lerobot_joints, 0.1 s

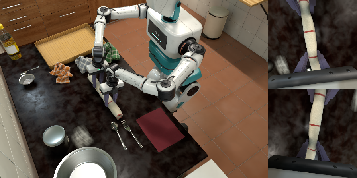R joints 94 15 -102 81 -92 76 -29, 535 -40 814, 15 1 -99, 99 9 15, 34. L joints 91 31 -97 94 82 -81 -21, 521 133 814, 16 2 -99, -98 -8 -16, 40. Torso joints 275. Base. Camera 755 910 1897, -29 -57 -77, -89 45 0
{"right_j1.pos": 94.3, "right_j2.pos": 15.0, "right_j3.pos": -101.7, "right_j4.pos": 80.8, "right_j5.pos": -91.6, "right_j6.pos": 76.2, "right_j7.pos": -28.6, "right_grip.pos": 26, "left_j1.pos": 91.0, "left_j2.pos": 31.2, "left_j3.pos": -96.6, "left_j4.pos": 94.0, "left_j5.pos": 81.8, "left_j6.pos": -80.6, "left_j7.pos": -21.2, "left_grip.pos": 31, "t1.pos": 274.7, "forward.pos": 0.0, "left.pos": 0.0, "turn_left.pos": 0.0}

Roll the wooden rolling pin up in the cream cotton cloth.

{"right_j1.pos": 94.5, "right_j2.pos": 14.0, "right_j3.pos": -101.5, "right_j4.pos": 78.1, "right_j5.pos": -92.5, "right_j6.pos": 75.5, "right_j7.pos": -29.9, "right_grip.pos": 22, "left_j1.pos": 91.2, "left_j2.pos": 30.6, "left_j3.pos": -96.4, "left_j4.pos": 91.9, "left_j5.pos": 80.6, "left_j6.pos": -80.1, "left_j7.pos": -22.4, "left_grip.pos": 27, "t1.pos": 274.7, "forward.pos": -0.1, "left.pos": 0.0, "turn_left.pos": 0.0}
